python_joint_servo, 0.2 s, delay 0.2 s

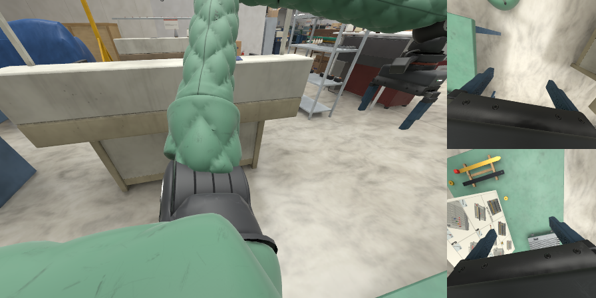R joints 108 41 -92 95 -76 98 -125, 803 -183 369, 0 0 -100, 0 100 0, 110. L joints -15 128 23 118 125 -77 37, 614 387 388, 0 0 -100, 0 100 0, 110. Torso joints 666. Base. Head 77 38. Camera 81 87 588, 17 77 -62, 98 -22 -1
right.servo_j([1.888, 0.716, -1.604, 1.665, -1.321, 1.718, -2.179])
right.gripper.move(0.110)
left.servo_j([-0.259, 2.242, 0.410, 2.062, 2.181, -1.339, 0.648])
left.gripper.move(0.110)
torso.move(0.666)
base.move(0.000, 0.000, 0.000)
head.move(1.349, 0.661)

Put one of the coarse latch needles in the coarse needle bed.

base.move(0.012, 0.040, -0.047)
